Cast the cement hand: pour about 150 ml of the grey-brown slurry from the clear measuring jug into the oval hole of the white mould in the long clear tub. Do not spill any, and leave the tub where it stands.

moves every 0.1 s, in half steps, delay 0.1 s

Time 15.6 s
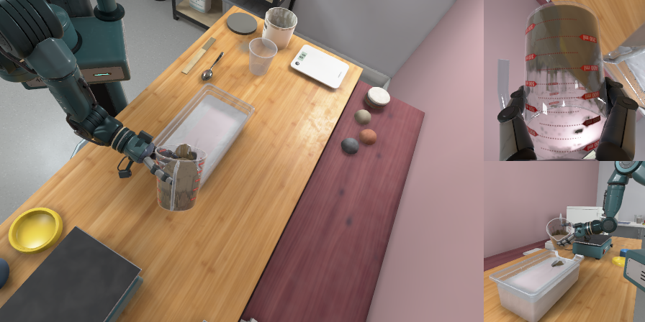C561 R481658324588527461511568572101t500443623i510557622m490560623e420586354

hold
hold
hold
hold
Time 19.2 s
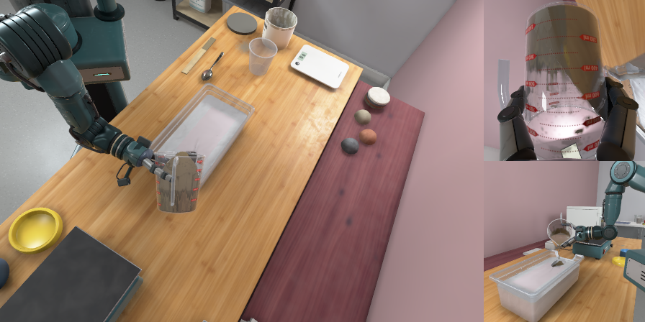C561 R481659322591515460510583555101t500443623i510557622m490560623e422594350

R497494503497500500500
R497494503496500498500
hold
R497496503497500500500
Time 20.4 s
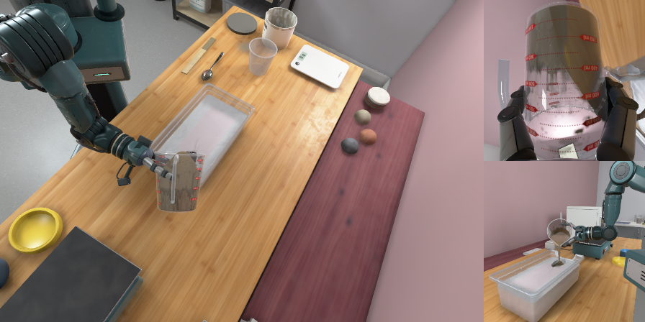C561 R481659323591513460510585551101t500443623i510557622m490560623e423594351

hold
R497496503497500500500
R497496503497500500500
R497496503497500500500
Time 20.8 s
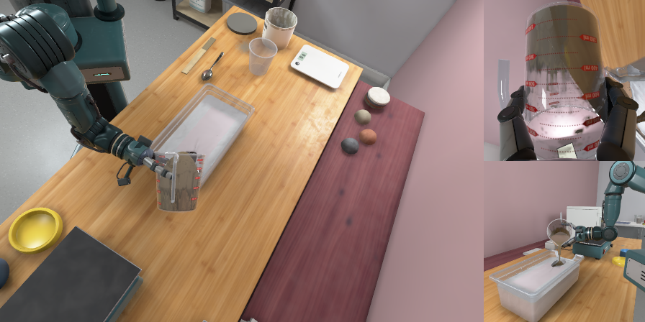C561 R481659323591513460510586550101t500443623i510557622m490560623e423595351

R497494503497500500500
R497494503496500498500
R497496503496500498500
R497496503
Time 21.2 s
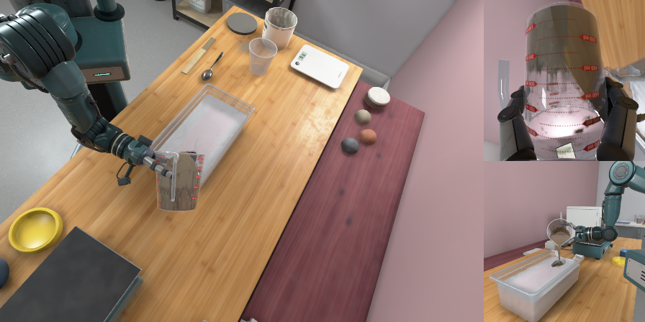C561 R481659323591512459510587549101t500443623i510557622m490560623e423595351

R497494503497500500500
hold
R497496503497500500500
R497496503494500500500
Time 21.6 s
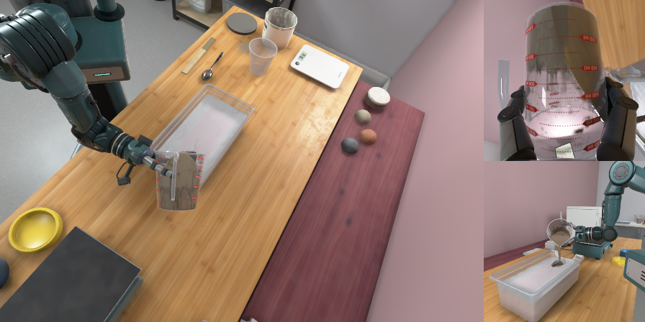C561 R481659323591512459510587548101t500443623i510557622m490560623e423595351

hold
R497496503
R495496504497500500500
hold
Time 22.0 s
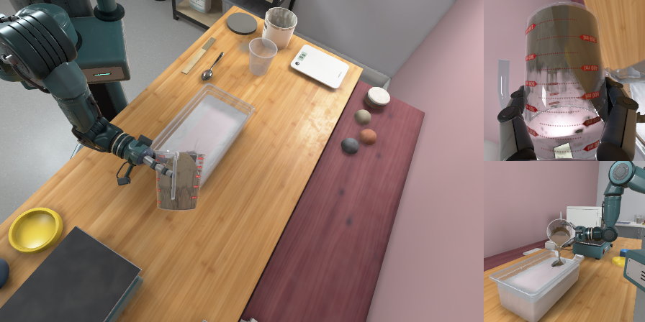C561 R481659323591511459510588546101t500443623i510557622m490560623e424595351

R497494503496500498500
hold
hold
R497496503497500500500
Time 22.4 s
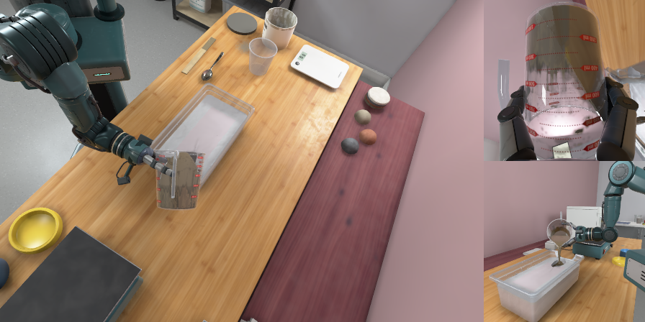C561 R481658324591510459510589545101t500443623i510557622m490560623e424595351

hold
R497496503496500498500
R497496503
R497496503497500500500
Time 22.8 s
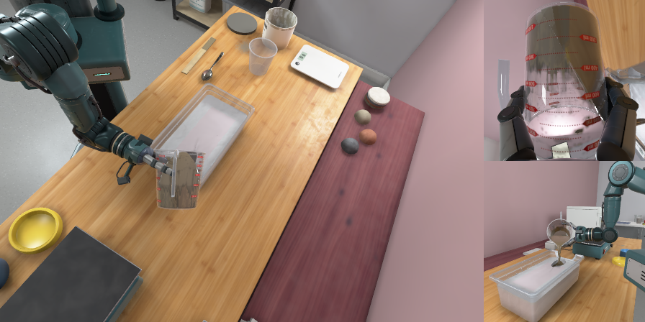C561 R481658324591509459510590543101t500443623i510557622m490560623e424596351

R497496503497500500500
R497496503496500498500
R497496503
R497496503497500500500
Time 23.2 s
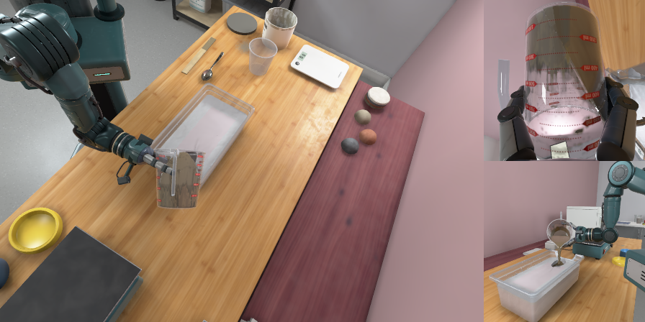C561 R481658324591508459511590542101t500443623i510557622m490560623e425596351

R497496503496500501500
hold
R497496503497500500500
hold
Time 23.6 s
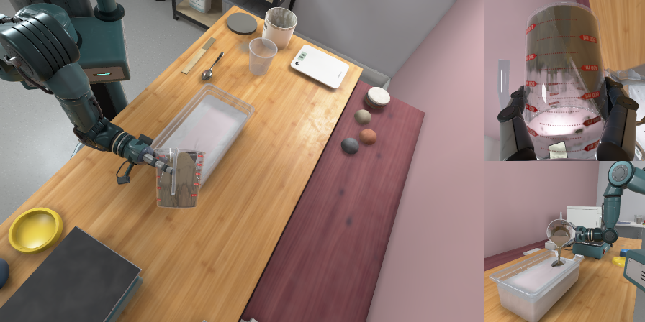C561 R481658324591508458510591540101t500443623i510557622m490560623e425596351

R497496503496500498500
hold
R497496503
R497496503500500500500
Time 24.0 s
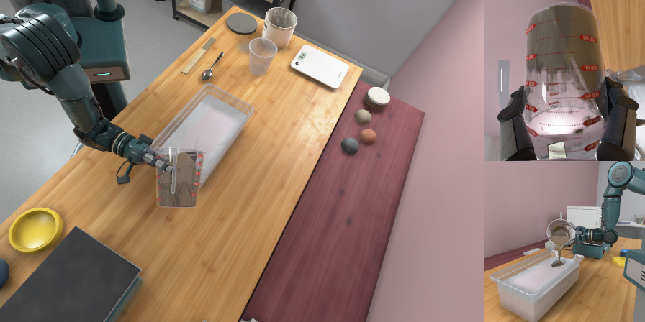C561 R481658324591508458510592539101t500443623i510557622m490560623e425597351

R497496500508500501500
R497498497518500500500
R497500497526500499500
R496500498533500498500
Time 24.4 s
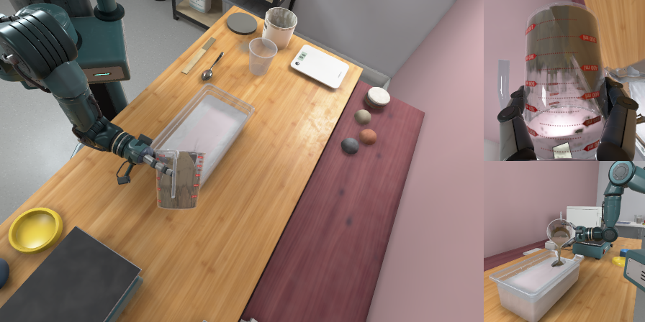C561 R481659324591513460510586550101t500443623i510557622m490560623e423594351

R496496501534500499500
R497490503531500499500
R498486501524500500500
R498486501518500500500
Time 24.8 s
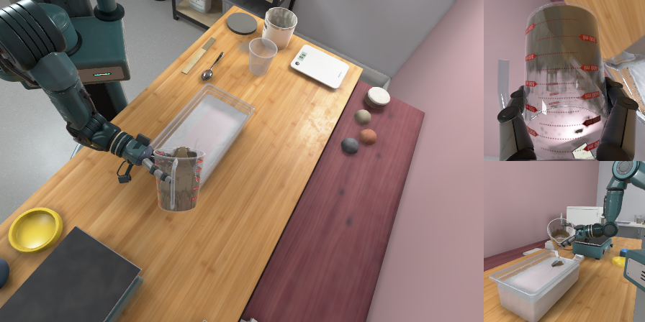C561 R481658323591522464511571569101t500443623i510557622m490560623e420589352

R496488501510500499500
hold
hold
R498496501
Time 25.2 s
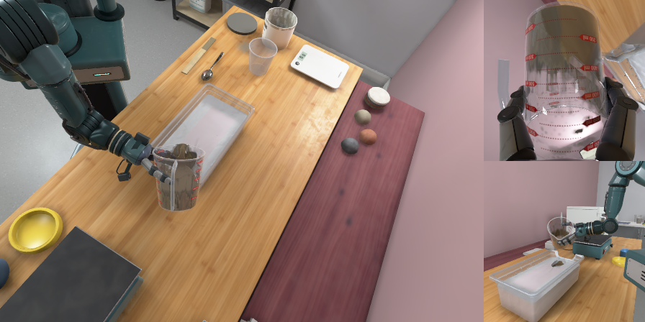C561 R481657323591523465511568573101t500443623i510557622m490560623e419588352

hold
hold
hold
hold
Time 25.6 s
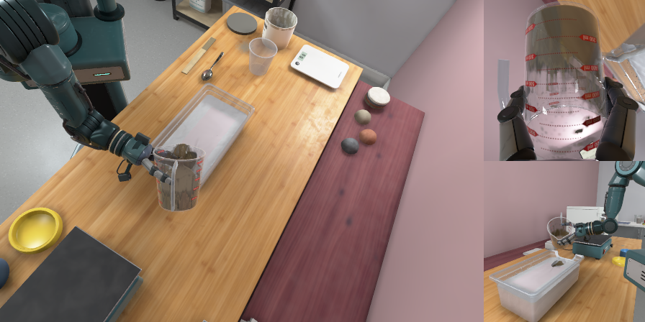C561 R481657323591523465511568573101t500443623i510557622m490560623e419588352

hold
hold
hold
hold
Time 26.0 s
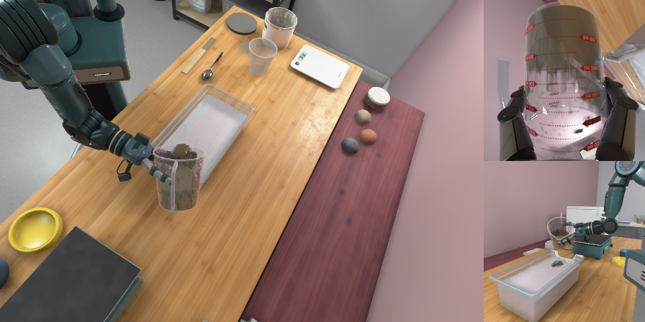C561 R481657323591523465511568573101t500443623i510557622m490560623e419588352

hold
hold
hold
hold
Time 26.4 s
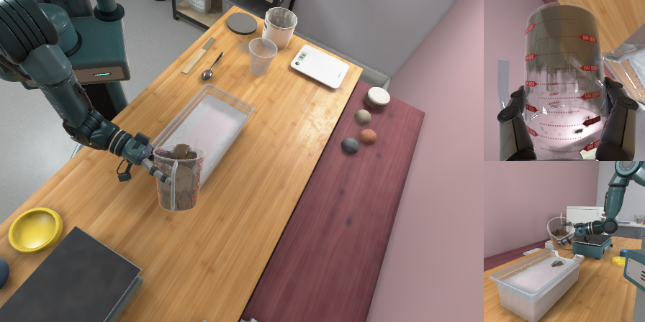C561 R481657323591523465511568573101t500443623i510557622m490560623e419588352

hold
hold
hold
hold
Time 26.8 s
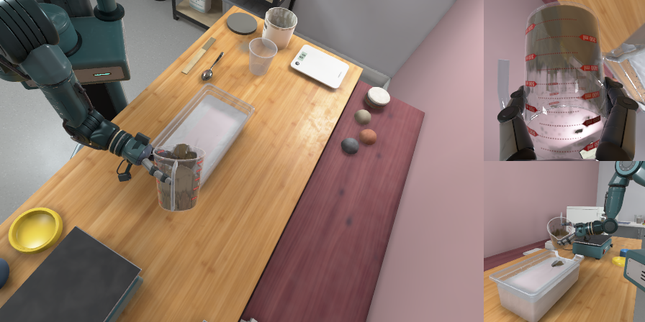C561 R481657323591523465511568573101t500443623i510557622m490560623e419588352

hold
hold
R504492502
R513486502500500500500
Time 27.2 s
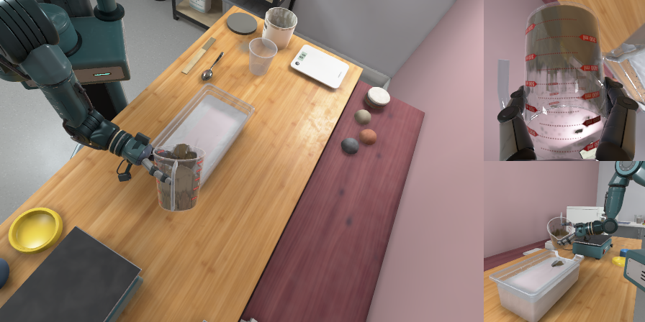C561 R482657323591523465511568573101t500443623i510557622m490560623e419588352

R525478502503500500500
R540472503507498499500
R558468502516496500500
R571468502523494502500
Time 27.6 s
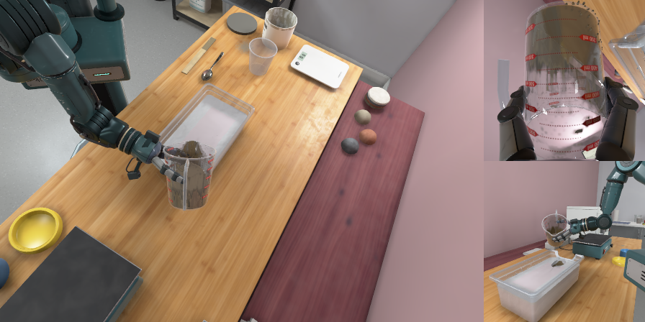C561 R491652323591526468509563577101t500443623i510557622m490560623e421584355

R572474503527492500500
R566482503531490499500
R558490500534490502500
R552496499532488504500
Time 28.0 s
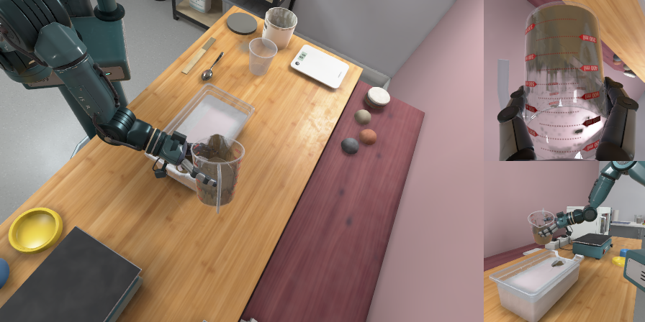C561 R507649324593533482503543590101t500442623i510557622m490560623e425585355

R548504500532486504500
R545508500532486504500
R544514499531486505500
R544520499529484506500
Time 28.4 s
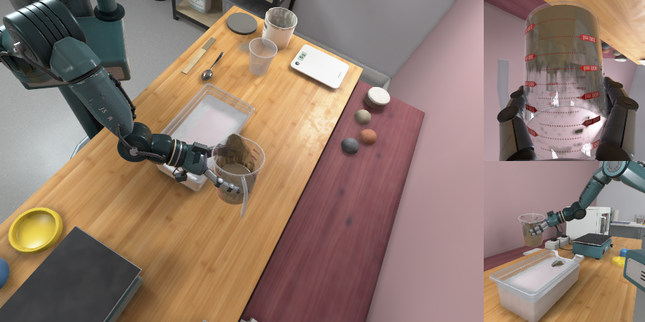C561 R518652323592538501491519598102t500442623i510556622m490560623e432591350

R545534500529482506500
R544548501524480506500
R535566501514482504500
R527576500506484500500
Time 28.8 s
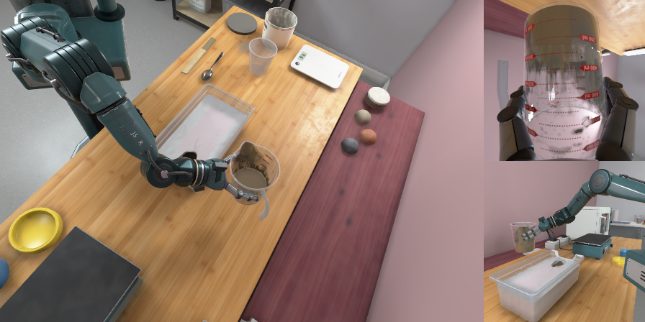C561 R528663323589541521476501597102t500442623i510556622m490560623e442607344

R517572501502490499500
R507564502
R501550502499500498500
R497536500t500541500
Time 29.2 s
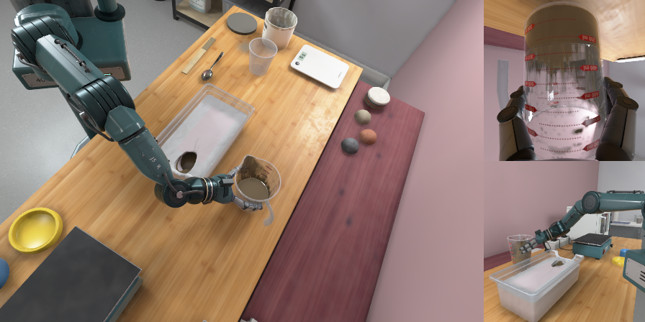C561 R531679323588541526471500596102t500442623i510556623m490560623e446623343

R497524503
R497516503
R497512503
R496506501
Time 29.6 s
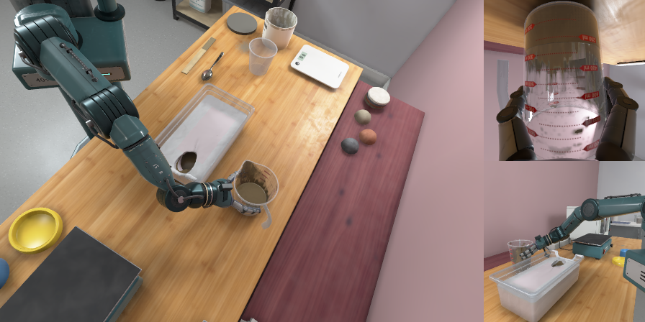C561 R531684323588541526471501596101t500442622i510556623m490560623e447629343

R494502502
hold
hold
R497496503
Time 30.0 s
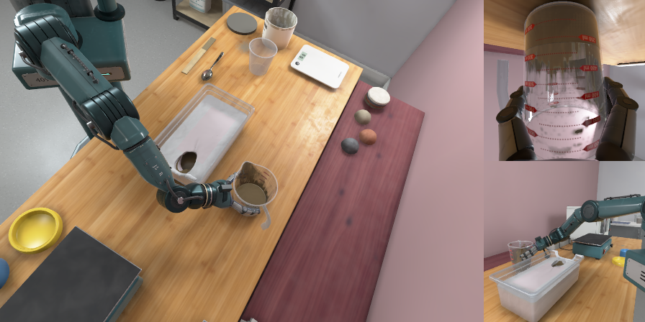C561 R531684323588541526472501596101t500442622i510556623m490560623e447629343

R497496503500500500500
hold
hold
hold
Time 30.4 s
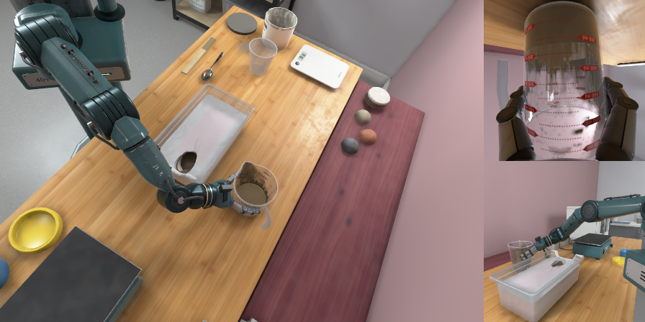C561 R531684323588541526472500596101t500442622i510556623m490560623e447629343

R497498503t500523503i500480502m500483504
Rt500502501i500498501m500498501
R497498503500500500500t500499500i500501500m500501500
Rt500498500i500503500m500503500
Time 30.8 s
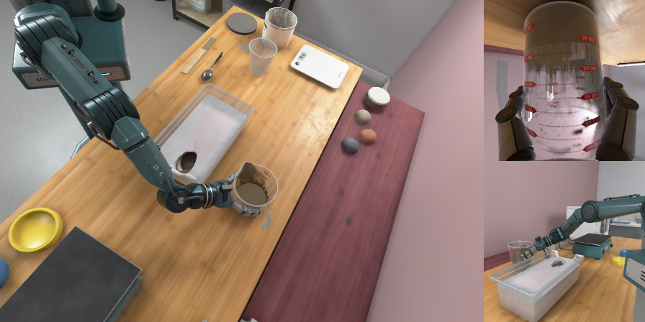C561 R531685323588541526472500596106t500439622i510557622m490561623e447630343

Rt500498500i500504500m500503499
Rt500494499i500508499m500506497
Rt500488494i500512495m500512492
Rt500490495i500509496m500512492
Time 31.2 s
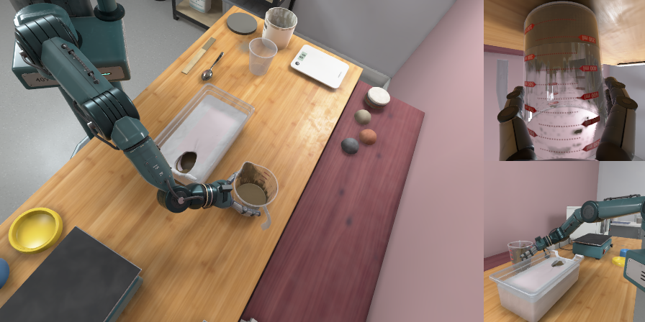C561 R531685323588541526472500596106t500433620i510566621m490568620e447630343

Rt500494497m500505497
Rt500499499m500498501
hold
hold
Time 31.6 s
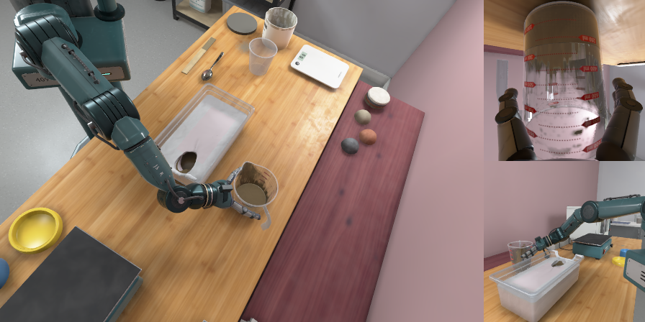C561 R531685323588541526472500596106t500428617i510571618m490572617e447630343

R494496502m500499501
R490494501500496500500
R485490498500492503500
R479486497497490505500
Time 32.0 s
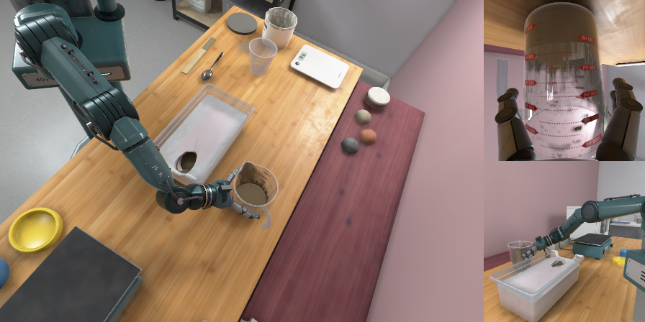C561 R530684323586542528469500595106t500428617i510571618m490571618e446630342

R472482495498490507500
R467478489500496506500
R464478483500504503500
R466478482498508501500
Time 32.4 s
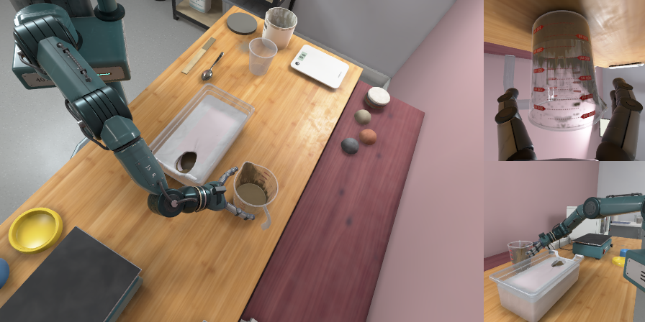C561 R524680320584545530467500594106t500428617i510571618m490571618e443624340

R464476481500512500500
R462474480500516500500
R460470482500518500500t500491494i500509494m500509494
R460462482500518500500
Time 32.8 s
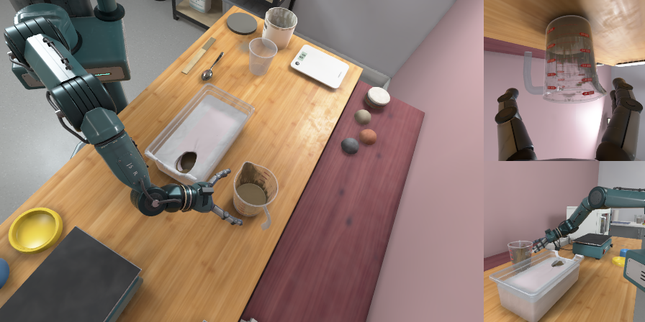C561 R516675315587545520478500597106t500427616i510572617m490573617e437613338

R460456482500516500500
R463452485500514500500t500489491i500513491m500512491
R470454489500510500500t500495496i500506496m500505496
R479466494t500489490i500512489m500512489
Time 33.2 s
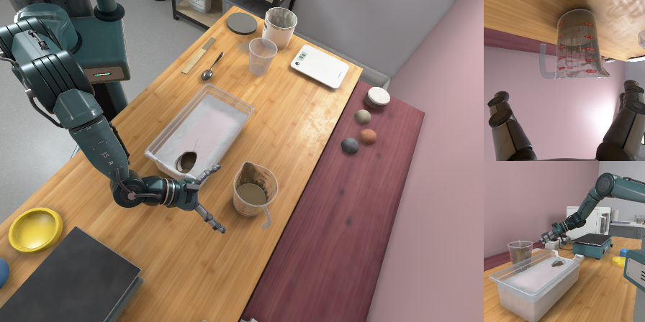C561 R509665312588546511488500599106t500415607i510586609m490585609e431601340

R489480496500502500500t500492492
R494490500t500493493
hold
hold
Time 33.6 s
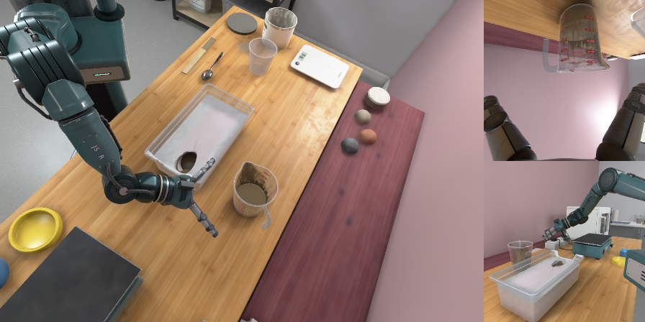C561 R508663311588546510489500599106t500408601i510591604m490591604e429599340

hold
hold
hold
hold
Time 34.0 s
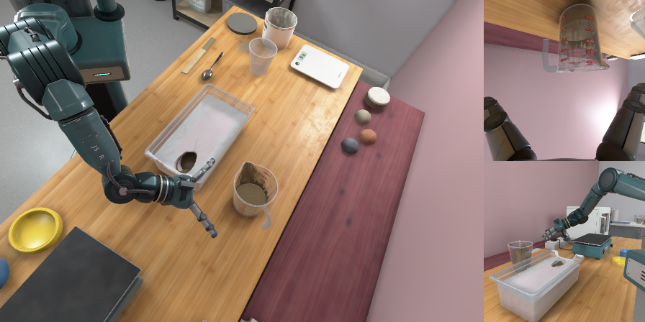C561 R507663311588546510489500599106t500407600i510591604m490590604e429599340

hold
hold
hold
hold
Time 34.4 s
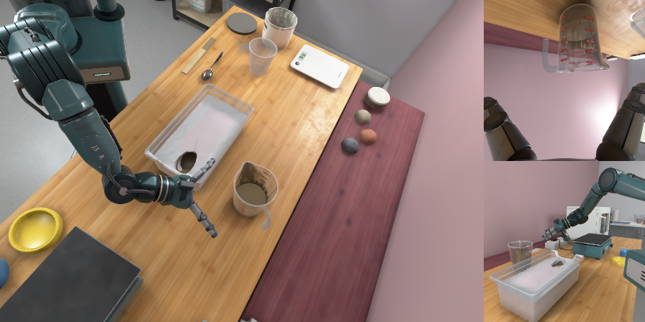C561 R507663311588546510489500599106t500407600i510591604m490590604e429599340

hold
hold
hold
hold
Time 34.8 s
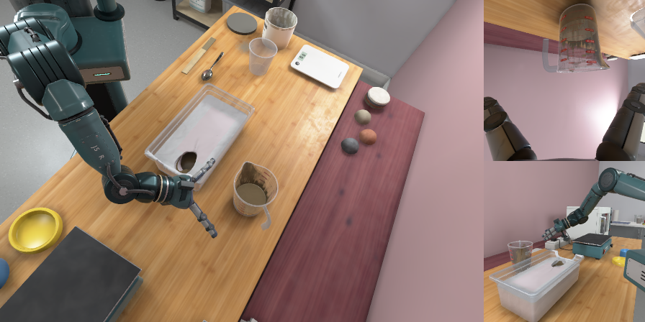C561 R507663311588546510489500599106t500407599i510591604m490590604e429599340

hold
hold
hold
hold
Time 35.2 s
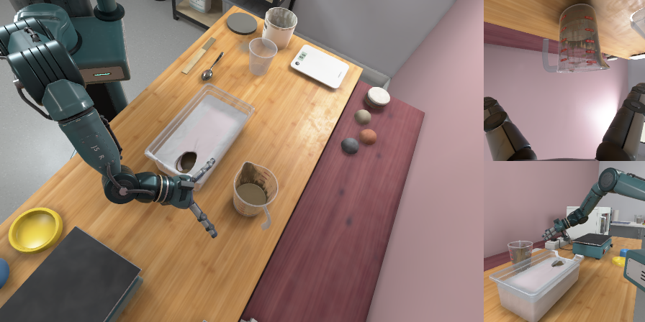C561 R507663311588546510489500599106t500407599i510591604m490590604e429599340

done
